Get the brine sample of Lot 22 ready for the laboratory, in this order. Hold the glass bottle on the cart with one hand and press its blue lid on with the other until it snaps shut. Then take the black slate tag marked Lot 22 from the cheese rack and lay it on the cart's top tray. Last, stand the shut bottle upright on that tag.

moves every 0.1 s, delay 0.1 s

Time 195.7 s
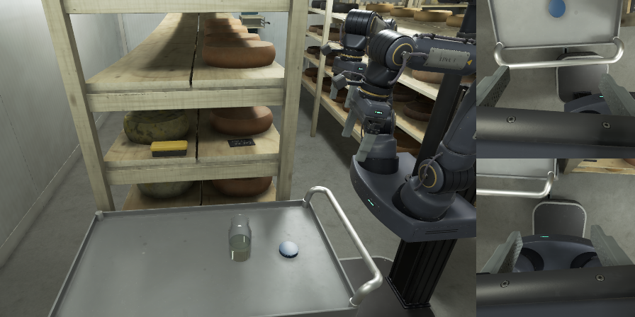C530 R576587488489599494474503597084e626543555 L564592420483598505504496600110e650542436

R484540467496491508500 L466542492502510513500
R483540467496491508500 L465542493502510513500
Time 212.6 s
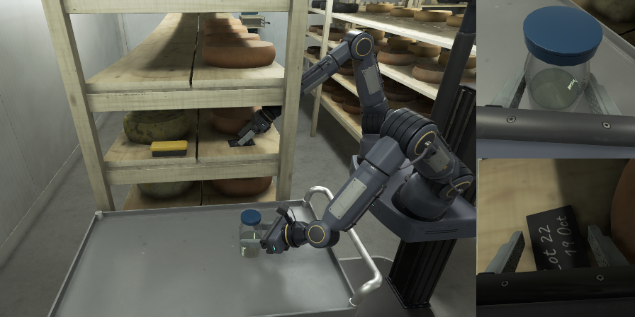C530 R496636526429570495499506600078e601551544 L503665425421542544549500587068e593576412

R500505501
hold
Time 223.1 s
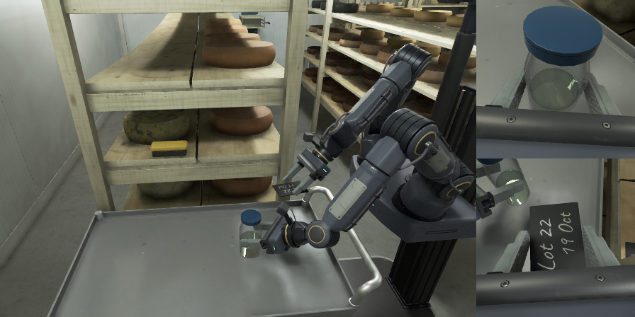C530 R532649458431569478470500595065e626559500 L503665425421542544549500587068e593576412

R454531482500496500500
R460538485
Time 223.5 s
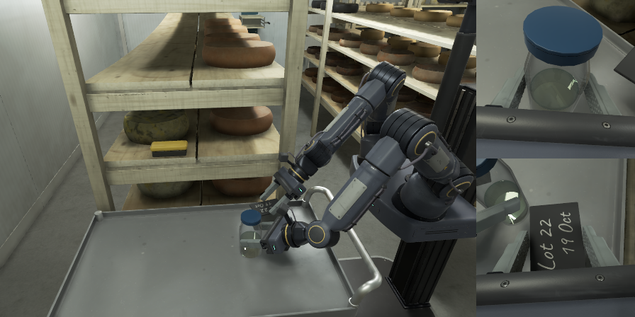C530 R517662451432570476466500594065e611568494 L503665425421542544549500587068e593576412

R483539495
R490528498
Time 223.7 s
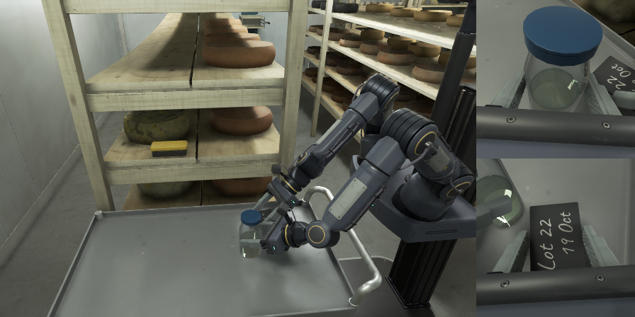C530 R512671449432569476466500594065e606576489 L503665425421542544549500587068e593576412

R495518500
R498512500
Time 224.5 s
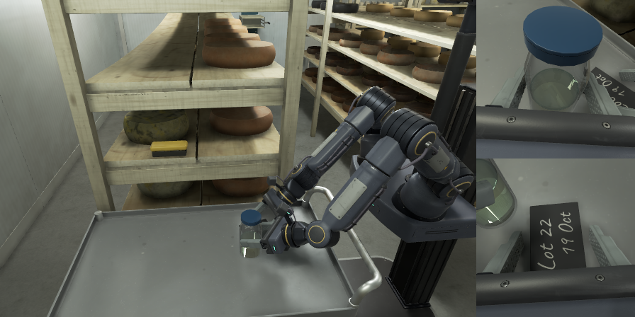C530 R510679448432569475466500594080e603585485 L503665425421542544549500587068e593576412

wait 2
R502492502
R503480502
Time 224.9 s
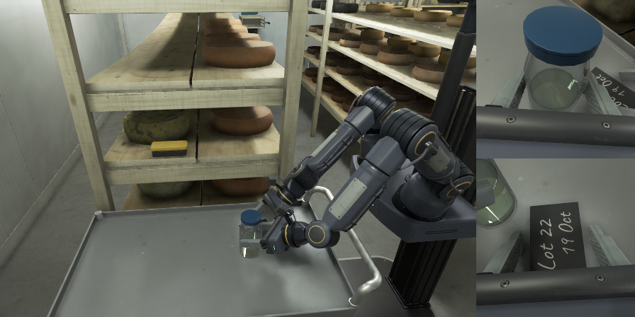C530 R510679449432569475466500594080e603584485 L503665425421542544549500587068e593576412

R506467503
R510460504
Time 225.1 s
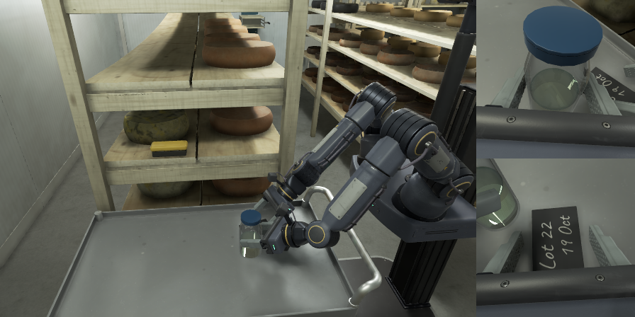C530 R511674449432569475466500594080e604582486 L503665425421542544549500587068e593576412

R515453506e508462529
R519451509500500499500e509460535 L501498502
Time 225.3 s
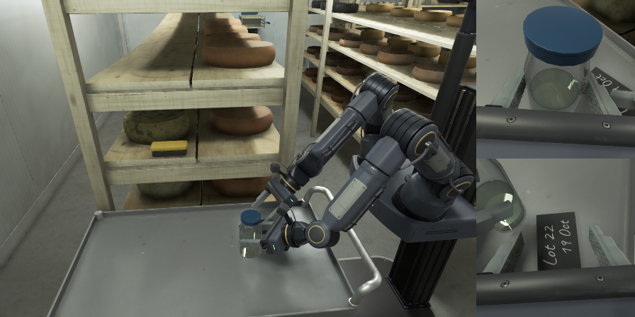C530 R513665450432569475466500594080e606576490 L503665425421542544549500587068e593576412

R525452513501500496500e510460541 L502492505
R533455516502499493500e509461547 L503485511
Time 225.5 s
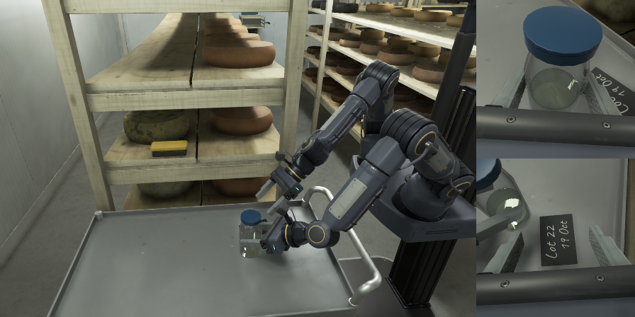C530 R517655451433570475466500594080e608567497 L503665425421542544548500588068e593576412

R540462520504499490500 L505483523
R544468524505499487500 L509489536
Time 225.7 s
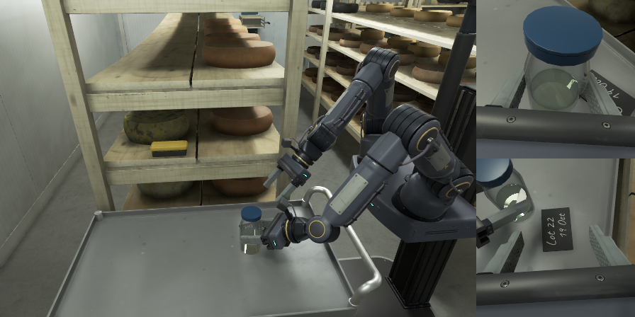C530 R526645456438575477465500594080e611555512 L504661429421543544548500587068e595572414

R546472525506499485500 L510495544
R547472525506498485500 L510498545
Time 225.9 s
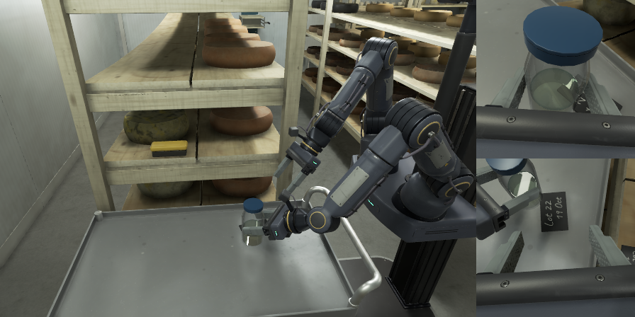C530 R533640460444580479464500593080e612553517 L506660436421543544548500588068e595571416

R546473524505498486500 L509499537
R542475522505499487500 L508499527
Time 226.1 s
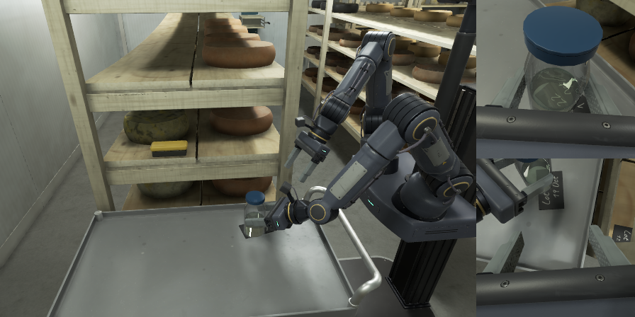C530 R542634464453586481463500593080e614548527 L507661445421543544548500588068e595569419

R532482517504499489500 L504499514
R523487511503499492500 L502499505
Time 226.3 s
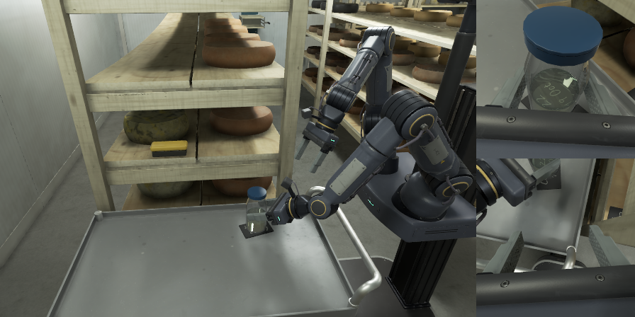C530 R550630469460590484462500593080e616546535 L509661449421543544548500588068e595568421

R512494506
R505498502
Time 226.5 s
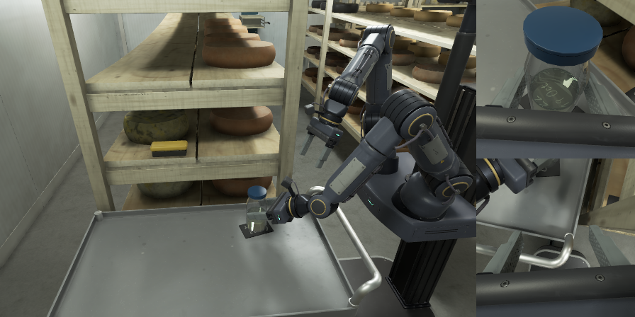C530 R554627471465592485462500592080e618545539 L509661450421543544548500587068e595568422

R502500501
hold
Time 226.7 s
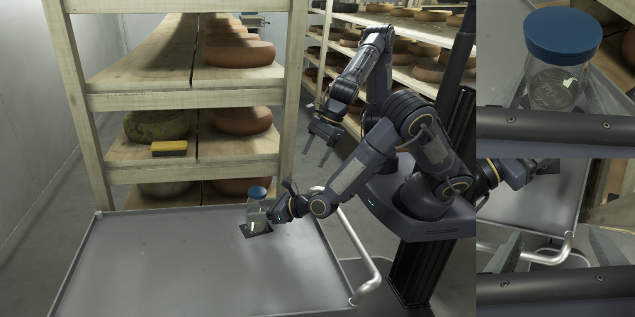C530 R555627471465593485462500592080e618545539 L509661450421543544548500587068e595568422

L501499501
L501503501
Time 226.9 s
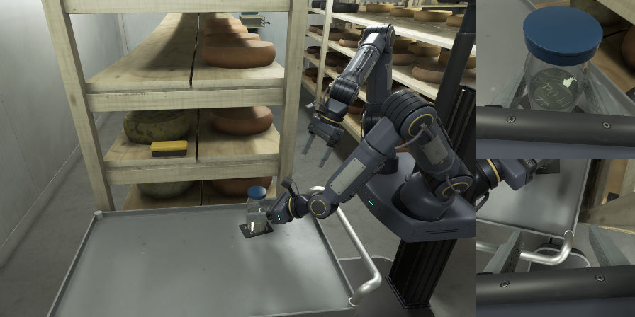C530 R555627471465593485462500592080e618545539 L509661450421543544548500587068e595568422

L501508501
L501509500
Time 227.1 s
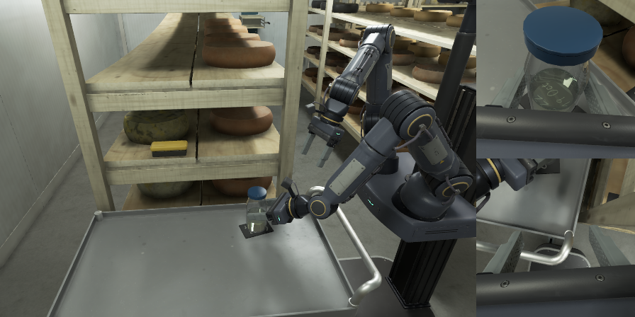C530 R555627471465593485462500592080e618545539 L509662450421543544548500587068e594568422

L501507501500500501530
L501503501
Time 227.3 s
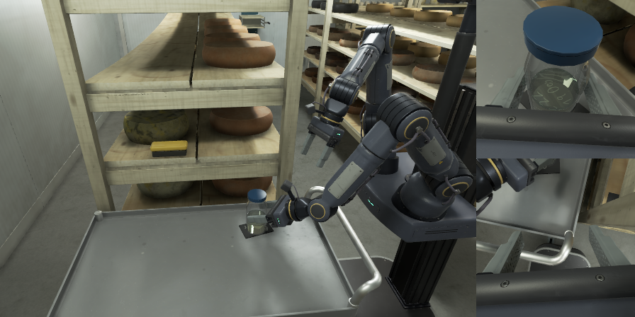C530 R555627471465593485462500592080e618545539 L508664450421542544549500587068e593570422

hold
hold
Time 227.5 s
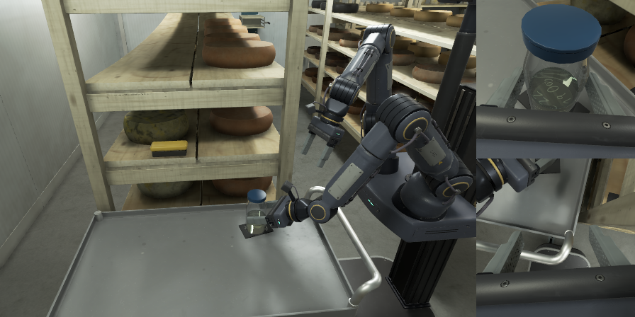C530 R555627471465593485462500592080e618545539 L509665450421542544548500587089e592571422

hold
hold
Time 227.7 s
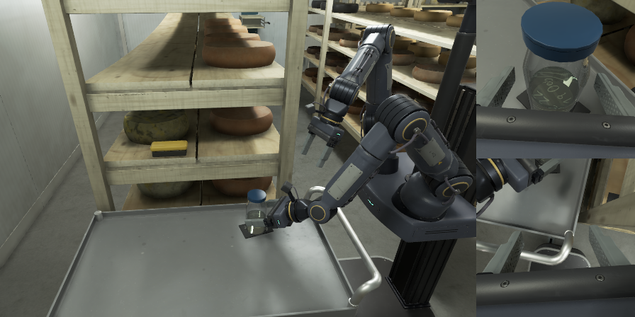C530 R555627471465593485462500592080e618545539 L508665450421542544548500587098e592571422

hold
hold
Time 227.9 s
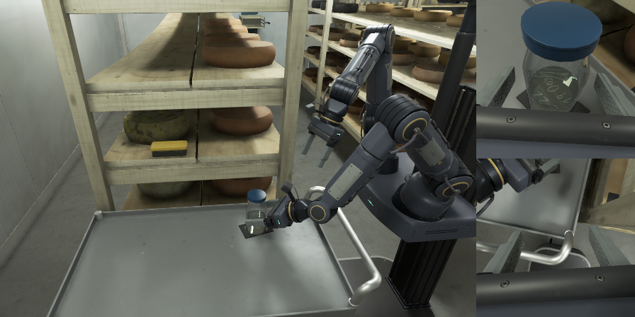C530 R555627471465593485462500592080e618545539 L509665450421542544548500587098e592571422

L508493497
L515486493
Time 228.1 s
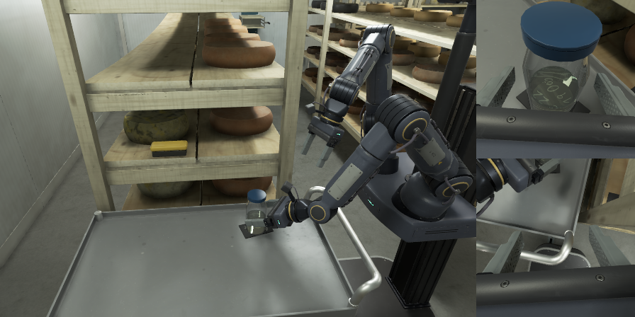C530 R555627471465593485462500592080e618545539 L509665450421542544548500587098e592571422

L522480488
L526477486500500499500
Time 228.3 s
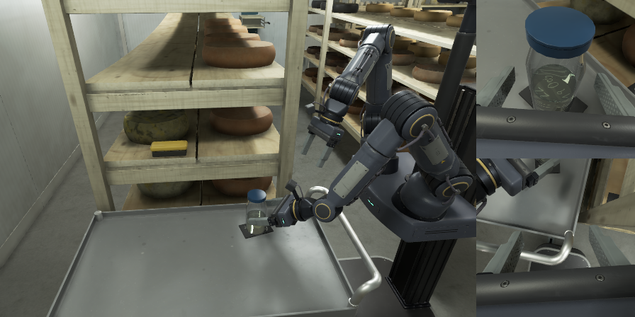C530 R555627471465593485462500592080e618545539 L512661448421542544548500587098e595568421

L529476485499500498500
L531476484498500496500
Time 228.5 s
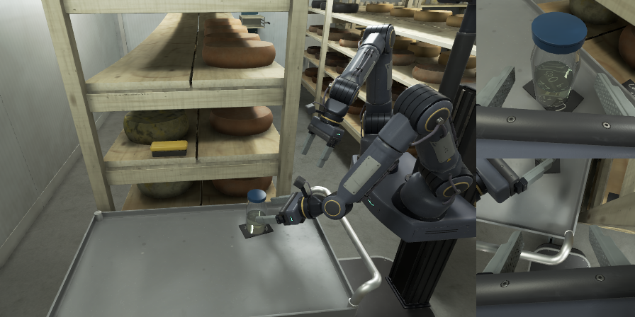C530 R555627471465593485462500592080e618545539 L520655444421543544548500588098e604561419

L534476483496500493500
L535475481495500490500
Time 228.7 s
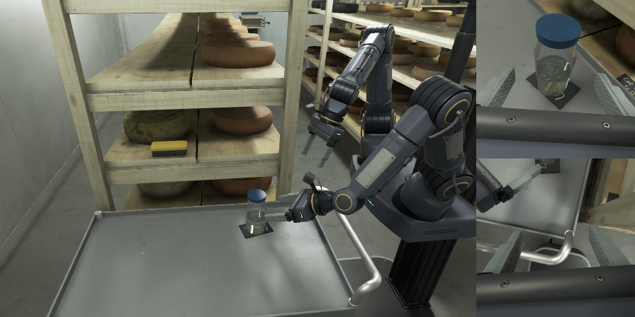C530 R555627471465593485462500592080e618545539 L524652441422546543548500588098e608559418

L529480485495500491500
L520487489496500494500
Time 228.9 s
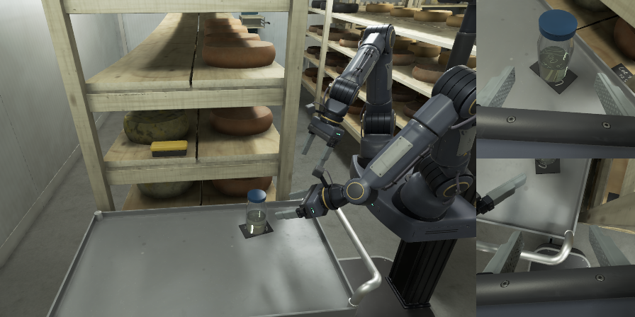C530 R555627471465593485462500592080e618545539 L533646436426554540548500588098e623552418

L511493495498500497500
hold
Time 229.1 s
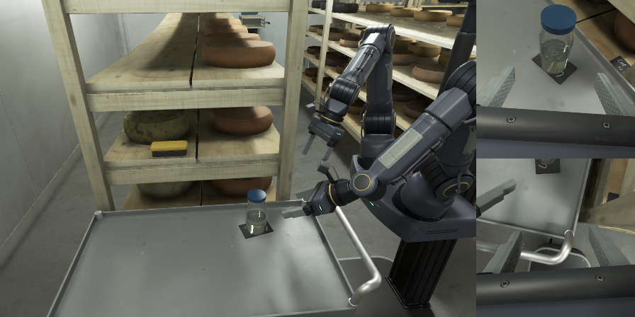C530 R555627471465593485462500592080e618545539 L535645435428557539548500588098e627550418

hold
hold
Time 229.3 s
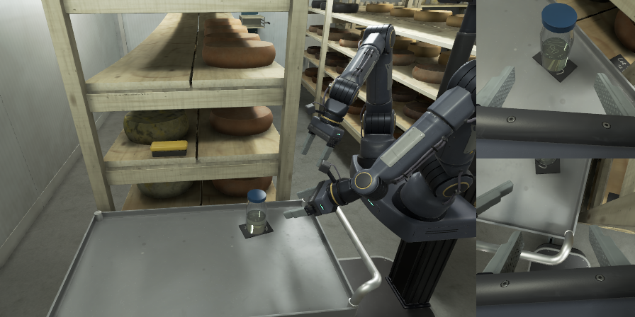C530 R555627471465593485462500592080e618545539 L535644435428557539548500588098e627550418

hold
hold
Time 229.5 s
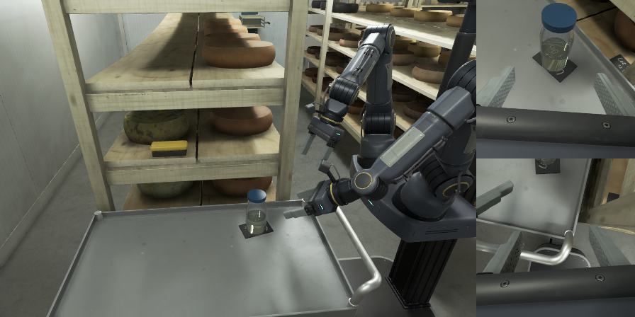C530 R555627471465593485462500592080e618545539 L535644435428557539548500588098e627550418

hold
hold
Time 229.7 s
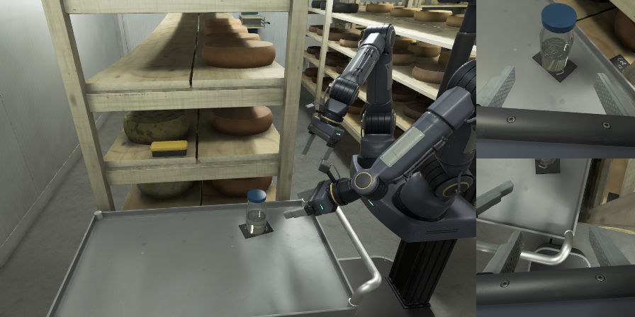C530 R555627471465593485462500592080e618545539 L535644435428557539548500588098e627550418

hold
hold
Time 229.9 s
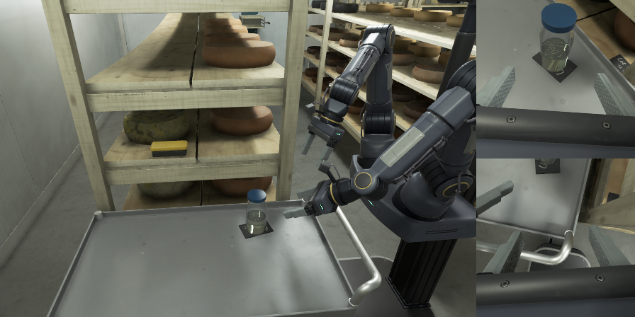C530 R555627471465593485462500592080e618545539 L535644435428557539548500588098e627550418

done
